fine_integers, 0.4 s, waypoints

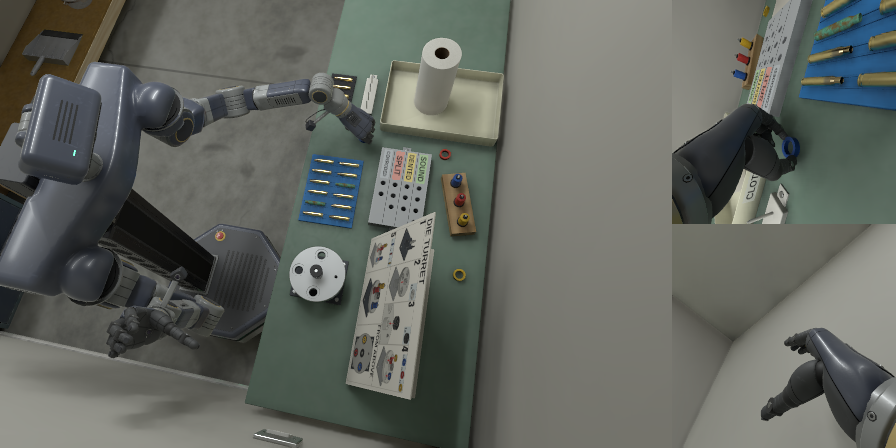R 350 -303 557, 82 -26 50, -52 -1 85, 96, tips 15 -12 123, 21 106 124, 4 106 125, -13 107 122, -28 104 102. L 546 435 13, 19 29 -94, -83 56 0, 16, tips 15 -26 124, 16 -69 125, 6 -44 70, -10 -40 62, -21 -39 56. Base. Camera 680 -303 1271, -12 32 -94, 98 20 -6
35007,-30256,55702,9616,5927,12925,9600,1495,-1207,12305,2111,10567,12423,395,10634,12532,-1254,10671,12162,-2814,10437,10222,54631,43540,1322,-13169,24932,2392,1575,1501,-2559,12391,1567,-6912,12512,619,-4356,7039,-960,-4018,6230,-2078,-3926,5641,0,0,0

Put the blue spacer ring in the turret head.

35017,-30235,55704,9627,5921,12929,9600,1492,-1200,12307,2112,10562,12425,393,10631,12533,-1256,10666,12164,-2815,10434,10224,54525,43143,2647,-13171,24934,2390,0,1623,-4212,12003,1744,-5343,12111,621,-4359,6622,-957,-4021,5820,-2078,-3979,5338,-2,1,0
